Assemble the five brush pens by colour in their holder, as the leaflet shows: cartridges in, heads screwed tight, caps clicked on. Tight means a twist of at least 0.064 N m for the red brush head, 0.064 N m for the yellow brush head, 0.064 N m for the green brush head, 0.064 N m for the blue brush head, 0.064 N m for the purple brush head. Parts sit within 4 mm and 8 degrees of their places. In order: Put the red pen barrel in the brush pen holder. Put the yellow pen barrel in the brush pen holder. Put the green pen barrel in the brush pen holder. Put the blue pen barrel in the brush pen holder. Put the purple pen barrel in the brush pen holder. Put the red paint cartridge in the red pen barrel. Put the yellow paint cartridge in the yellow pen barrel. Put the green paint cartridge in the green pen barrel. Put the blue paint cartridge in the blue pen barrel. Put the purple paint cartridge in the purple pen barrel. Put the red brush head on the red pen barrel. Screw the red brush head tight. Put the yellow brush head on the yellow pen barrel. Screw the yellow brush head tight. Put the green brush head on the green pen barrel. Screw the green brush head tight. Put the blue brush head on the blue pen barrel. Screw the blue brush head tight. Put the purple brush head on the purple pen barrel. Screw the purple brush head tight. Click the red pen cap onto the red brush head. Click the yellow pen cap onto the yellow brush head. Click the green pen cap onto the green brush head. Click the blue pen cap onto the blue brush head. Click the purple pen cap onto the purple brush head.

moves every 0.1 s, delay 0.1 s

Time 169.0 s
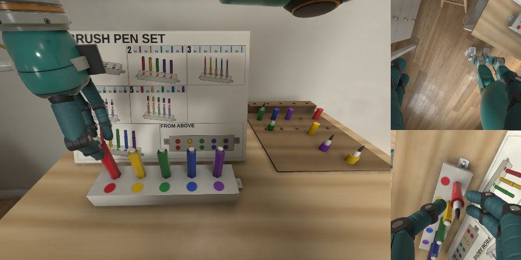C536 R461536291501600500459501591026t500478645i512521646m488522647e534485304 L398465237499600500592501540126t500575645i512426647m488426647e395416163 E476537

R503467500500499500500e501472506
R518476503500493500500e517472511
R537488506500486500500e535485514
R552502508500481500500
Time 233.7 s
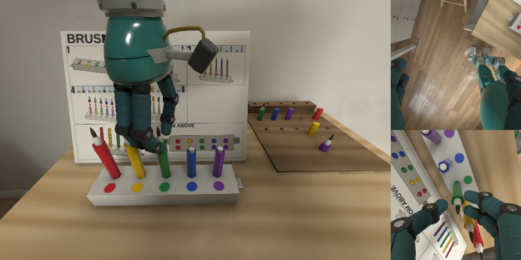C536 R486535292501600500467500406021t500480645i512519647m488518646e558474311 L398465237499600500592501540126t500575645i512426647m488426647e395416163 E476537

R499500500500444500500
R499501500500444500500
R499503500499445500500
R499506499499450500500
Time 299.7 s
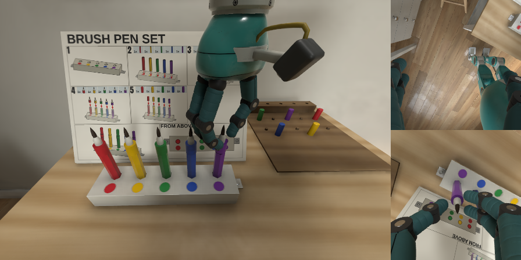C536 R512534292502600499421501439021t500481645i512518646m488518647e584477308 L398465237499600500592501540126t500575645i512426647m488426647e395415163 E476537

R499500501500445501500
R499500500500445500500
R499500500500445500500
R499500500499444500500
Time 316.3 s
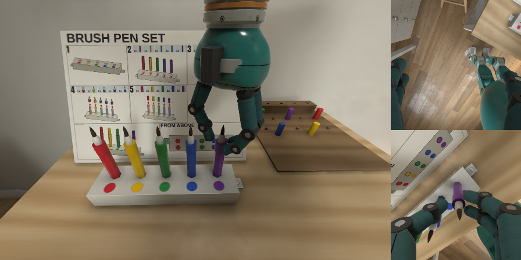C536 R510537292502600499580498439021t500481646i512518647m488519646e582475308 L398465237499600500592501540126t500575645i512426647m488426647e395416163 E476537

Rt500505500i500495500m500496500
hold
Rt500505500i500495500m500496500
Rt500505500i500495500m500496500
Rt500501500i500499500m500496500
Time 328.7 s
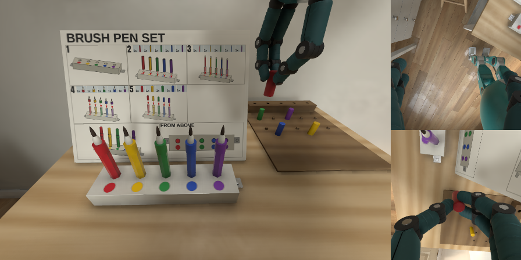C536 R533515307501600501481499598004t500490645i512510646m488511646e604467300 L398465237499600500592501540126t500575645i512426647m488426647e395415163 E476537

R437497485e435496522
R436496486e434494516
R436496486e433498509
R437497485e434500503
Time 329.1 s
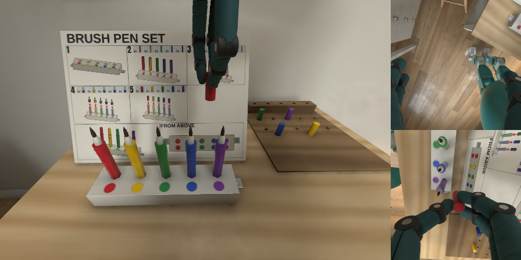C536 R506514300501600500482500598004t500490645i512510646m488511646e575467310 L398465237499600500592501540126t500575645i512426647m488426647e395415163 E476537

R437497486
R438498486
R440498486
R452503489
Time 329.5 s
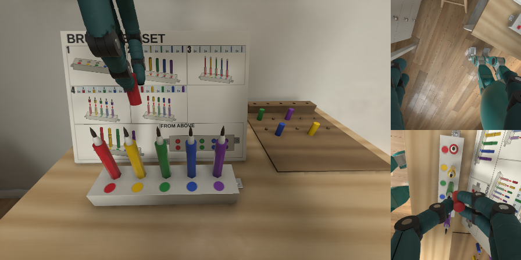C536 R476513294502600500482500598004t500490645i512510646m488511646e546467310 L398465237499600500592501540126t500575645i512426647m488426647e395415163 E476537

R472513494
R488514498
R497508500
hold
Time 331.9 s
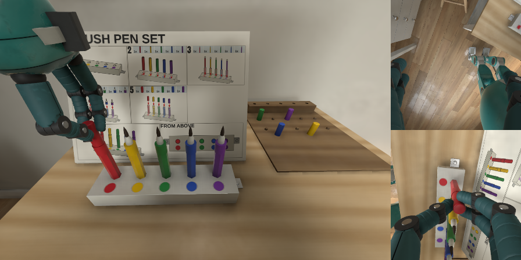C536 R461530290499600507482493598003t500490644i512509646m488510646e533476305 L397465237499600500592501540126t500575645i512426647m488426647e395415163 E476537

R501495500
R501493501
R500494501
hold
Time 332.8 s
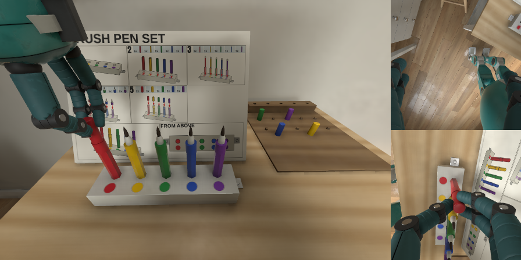C536 R461529290500600507482493598003t500490645i512509646m488510646e533474305 L398465237499600500592501540126t500575645i512426647m488426647e395416163 E476537

R500502500
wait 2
Rt500507497i500494498m500493497
Rt500501500i500499500m500499500
Rt500499500i500501500m500502500
Rt500498500i500503500m500503500
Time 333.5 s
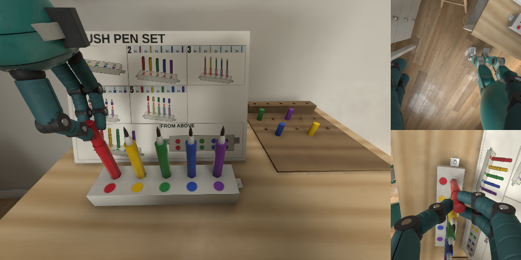C536 R461530290500600507482493598006t500488645i512510646m488511646e533474305 L398465237499600500592501540126t500575645i512426647m488426647e395416163 E476537

Rt500497500i500504500m500504500
Rt500492500i500509500m500508500
Ri500510500m500508500
Rt500494500i500510500m500508500
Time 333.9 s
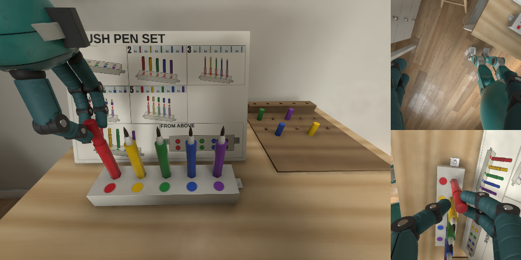C536 R461530290500600507482493598014t500485645i512514646m488516646e533474305 L398465237499600500592501540126t500575645i512426647m488426647e395416163 E476537

Ri500504500m500503500
Ri500500501m500500501
R500494500i500498500m500498500
R500483500
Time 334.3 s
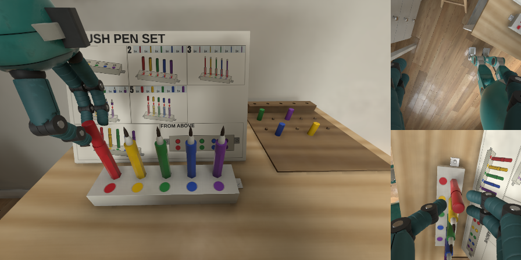C536 R461529290500600507482493598026t500479645i512522647m488522647e533474306 L398465237499600500592501540126t500575645i512426647m488426647e395416163 E476537

R503473500i500499500
R508468501
R523476505
R543491511
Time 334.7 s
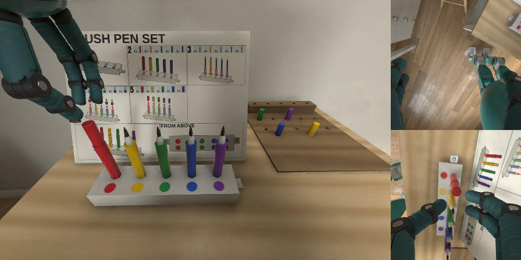C536 R464518291499600507482493598025t500479645i512521647m488521647e535469306 L397465237499600500592501540126t500575645i512426647m488426647e395416163 E476537

R558504514
R563506514
R563507514e566500504
R562506514
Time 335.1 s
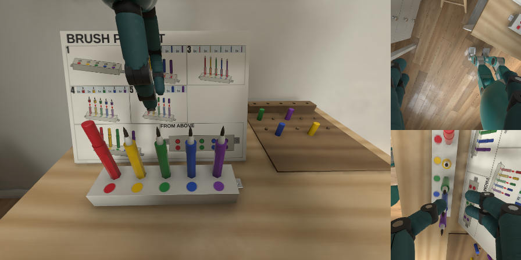C536 R485518295499600507482493598025t500479645i512521647m488521647e557470311 L398465237499600500592501540126t500575645i512426647m488426647e395416163 E476537

R563507514
R563507514
R563506514
R563506514499500500500
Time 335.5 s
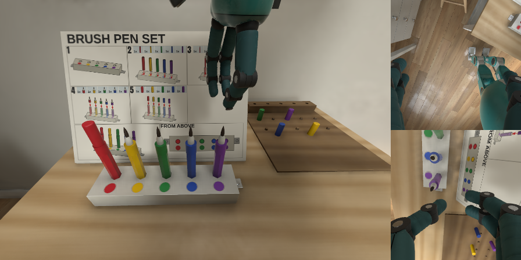C536 R516522302499600507482493598025t500479645i512521647m488521647e586469308 L398465237499600500592501540126t500575645i512426647m488426647e395416163 E476537

R561508516
R559512521499500499500
R554518528
R547524535499500499500
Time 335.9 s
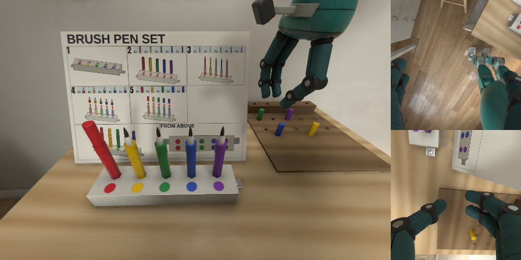C536 R541526309500600505482495598025t500479645i512521647m488521647e613463294 L398465237499600500592501540126t500575645i512426647m488426647e395416163 E476537

R542528540498500500500
R539529541e509500491
R544525536499500500500
R553518526499500499500
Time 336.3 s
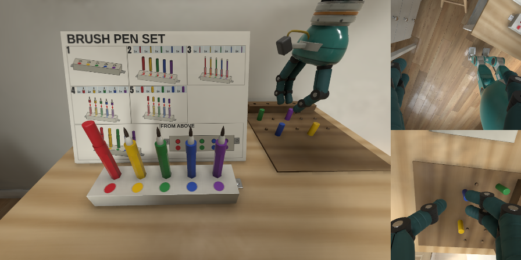C536 R560538326499600502482498598025t500479645i512521647m488520647e621462286 L397465237499600500592501540126t500575645i512426647m488426647e395416163 E476537

R558513515499500499500
R558510507499499500500
R546512503
R526517501
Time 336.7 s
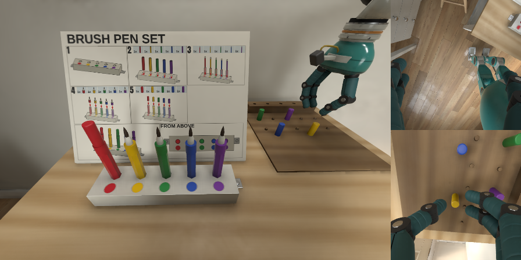C536 R584544331500600500482500598025t500479645i512521647m488520647e627458279 L398465237499600500592501540126t500575645i512426647m488426647e395416163 E476537

R509517500
R502509500
hold
hold
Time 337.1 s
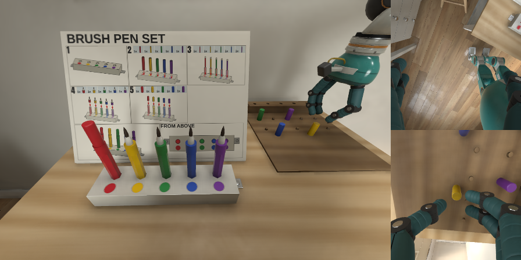C536 R588549332500600500481500598025t500479645i512521647m488520647e629458277 L398465237499600500592501540126t500575645i512426647m488426647e395415163 E476537

R499511499
R499522499
R500522499
R500514500
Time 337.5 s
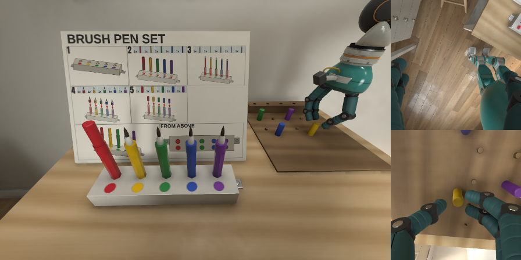C536 R588555331500600500481500598025t500479645i512521647m488520647e628460278 L398465237499600500592501540126t500575645i512426647m488426647e395415163 E476537

R500507500
hold
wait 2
Rt500504500i500495500m500495500
R500500500
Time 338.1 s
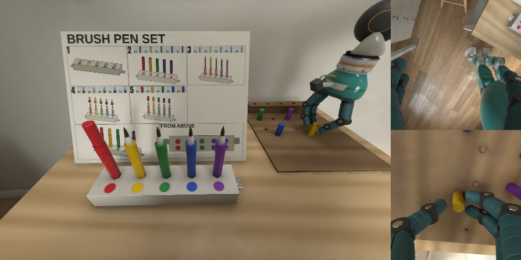C536 R588557331500600500481500598025t500479645i512521647m488520647e628463279 L398465237499600500592501540126t500575645i512426647m488426647e395415163 E476537

Rt500504500i500495500m500495500
Rt500504500i500495500m500495500
Rt500504500i500495500m500495500
Rt500504500i500495500m500495500
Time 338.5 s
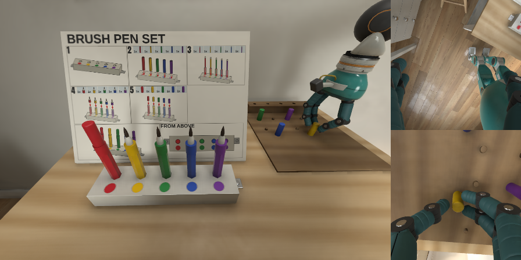C536 R588557331500600500481500598015t500483645i512515647m488515647e628463279 L398465237499600500592501540126t500575645i512426647m488426647e395415163 E476537

Rt500504500i500494500m500495500
Rt500499500i500494500m500499500
Rt500501499i500499499m500498499
Rt500507497i500496497m500494497
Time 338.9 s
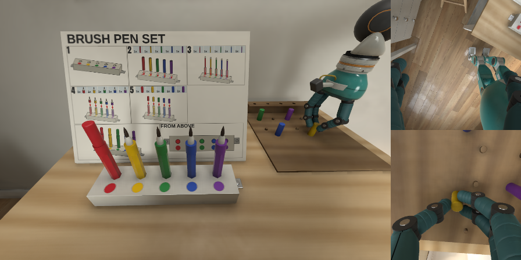C536 R588557331500600500481500598008t500486646i512510647m488512647e628463279 L398465237499600500592501540126t500575645i512426647m488426647e395415163 E476537

Rt500513495i500494496m500491496
Ri500493497m500491496
R500496500
R500490500m500491497
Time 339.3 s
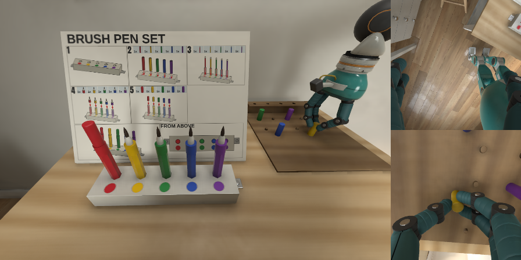C536 R588557331500600500481500598005t500488645i512509646m488511646e628463279 L398465237499600500592501540126t500575645i512426647m488426647e395415163 E476537

R499480500
R497468499i500493497
R487460496
R473456492
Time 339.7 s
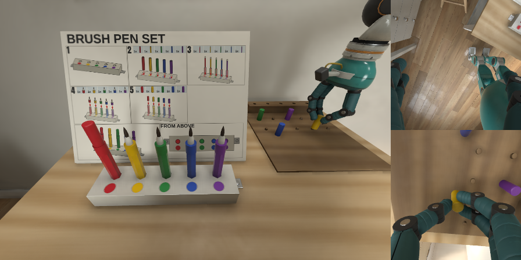C536 R588549331500600500481500598005t500488645i512509646m488511647e629458277 L398465237499600500592501540126t500575645i512426647m488426647e395415163 E476537

R460456488
R452459485t500511496i500492497m500490496
R448463481t500512495i500491497m500489496e486500517
R447467476t500514494i500490496m500487495
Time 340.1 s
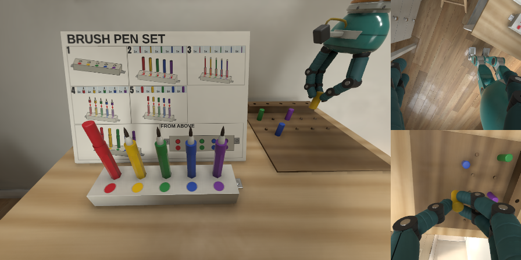C536 R575532327500600501481499598005t500488645i512509646m488511647e627454278 L398465237499600500592501540126t500575645i512426647m488426647e395415163 E476537

R448473469t500514493i500489495m500487494
R449480462499500500500
R447485461
R444490465
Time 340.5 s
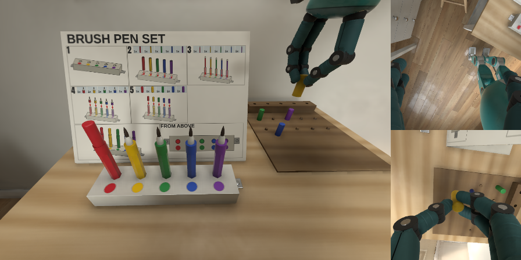C536 R550518314500600501481499598004t500488645i512508646m488510647e620456287 L398465237499600500592501540126t500575645i512426647m488426647e395415163 E476537

R440493472499501500500
R437495479e438514537
R435496483
R434496485
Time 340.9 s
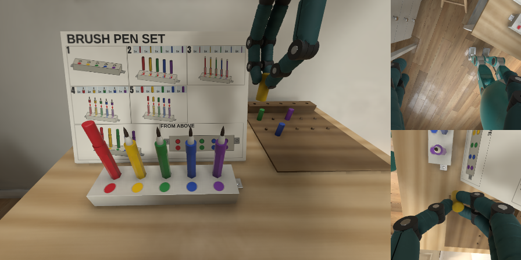C536 R524515301501600500482500598004t500488645i512508646m488510646e598463303 L398465237499600500592501540126t500575645i512426647m488426647e395415163 E476537

R434497486
R435497485
R436497485
R437497486
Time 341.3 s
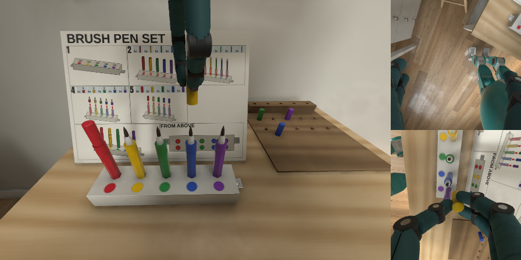C536 R496513295501600500482500598004t500488645i512508646m488510646e567466311 L398465237499600500592501540126t500575645i512426647m488426647e395415163 E476537

R449503489
R470513493
R487515498
R497508500
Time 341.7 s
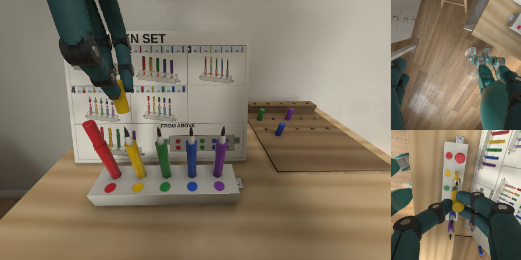C536 R475515291501600500482500598004t500488645i512508646m488510646e546467310 L397465237499600500592501540126t500575645i512426647m488426647e395415163 E476537

R500502500
hold
hold
R500502500502500499500
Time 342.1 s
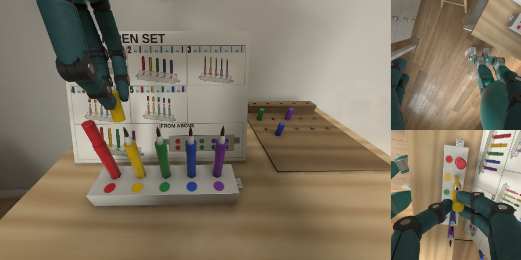C536 R474517290501600500482500598004t500488645i512508646m488510646e545468309 L397465237499600500592501540126t500575645i512426647m488426647e395416163 E476537

R500503500505500499500
R500505499505500499500
R500506499504500499500
R500508500
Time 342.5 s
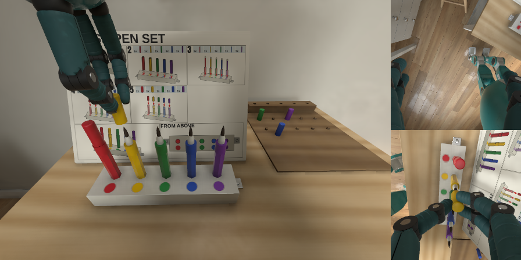C536 R474519290502600506482494598004t500488645i512508646m488510646e544468309 L398465237499600500592501540126t500575645i512426647m488426647e395416163 E476537

R500509500
R500513500
R500516500
R499515500
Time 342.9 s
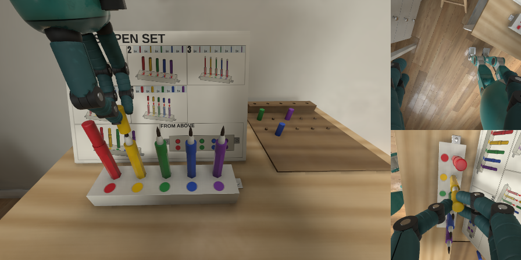C536 R474523290502600507482493598004t500488645i512508646m488510646e543470309 L398465237499600500592501540126t500575645i512426647m488426647e395416163 E476537

R499513500
R500512500
R501510500
R500509500
